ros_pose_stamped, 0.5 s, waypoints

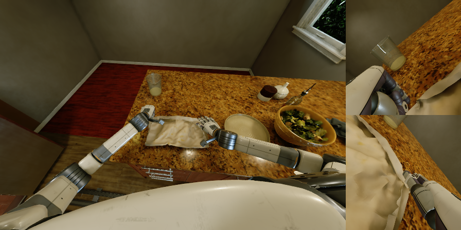R 432 -272 948, 15 -8 -99, 98 12 14, 28, tips 55 104 74, 27 144 97, 4 150 106, -18 145 97, -40 123 85. L 600 45 981, 30 -7 -95, -92 23 -31, 0, tips 21 -44 80, 17 -48 125, 6 -44 74, -10 -40 66, -22 -39 59. Base. Head -9 53. Camera 123 -12 1598, 59 -9 -80, -16 -99 0
right_pose: {position: {x: 0.4318, y: -0.2717, z: 0.9479}, orientation: {x: 0.664, y: 0.743, z: 0.021, w: 0.082}}
right_gripper: {position: 0.0278}
right_thumb: {thumb_x: 0.0552, thumb_y: 0.1041, thumb_z: 0.0745}
right_index: {index_x: 0.0271, index_y: 0.1435, index_z: 0.0969}
right_middle: {middle_x: 0.0040, middle_y: 0.1502, middle_z: 0.1061}
right_ring: {ring_x: -0.0176, ring_y: 0.1447, ring_z: 0.0972}
right_little: {little_x: -0.0395, little_y: 0.1226, little_z: 0.0854}
left_pose: {position: {x: 0.5998, y: 0.0454, z: 0.9813}, orientation: {x: -0.607, y: 0.779, z: -0.123, w: 0.097}}
left_gripper: {position: 0.0000}
left_thumb: {thumb_x: 0.0212, thumb_y: -0.0443, thumb_z: 0.0802}
left_index: {index_x: 0.0172, index_y: -0.0480, index_z: 0.1246}
left_middle: {middle_x: 0.0061, middle_y: -0.0437, middle_z: 0.0745}
left_ring: {ring_x: -0.0102, ring_y: -0.0403, ring_z: 0.0662}
left_little: {little_x: -0.0222, little_y: -0.0391, little_z: 0.0595}
base: {forward: 0.0000, left: 0.0000, turn_left: 0.000}
head: {pan: -0.159, tilt: 0.926}

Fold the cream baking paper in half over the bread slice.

right_pose: {position: {x: 0.4322, y: -0.2696, z: 0.9400}, orientation: {x: 0.664, y: 0.743, z: 0.021, w: 0.082}}
right_gripper: {position: 0.0279}
right_thumb: {thumb_x: 0.0558, thumb_y: 0.1035, thumb_z: 0.0753}
right_index: {index_x: 0.0267, index_y: 0.1435, index_z: 0.0961}
right_middle: {middle_x: 0.0040, middle_y: 0.1532, middle_z: 0.1019}
right_ring: {ring_x: -0.0177, ring_y: 0.1445, ring_z: 0.0969}
right_little: {little_x: -0.0395, little_y: 0.1227, little_z: 0.0853}
left_pose: {position: {x: 0.5993, y: 0.0446, z: 0.9698}, orientation: {x: -0.607, y: 0.779, z: -0.123, w: 0.097}}
left_thumb: {thumb_x: 0.0212, thumb_y: -0.0442, thumb_z: 0.0801}
left_index: {index_x: 0.0168, index_y: -0.0478, index_z: 0.1247}
left_middle: {middle_x: 0.0058, middle_y: -0.0434, middle_z: 0.0747}
left_ring: {ring_x: -0.0102, ring_y: -0.0404, ring_z: 0.0662}
left_little: {little_x: -0.0221, little_y: -0.0391, little_z: 0.0594}
head: {pan: -0.161, tilt: 0.926}
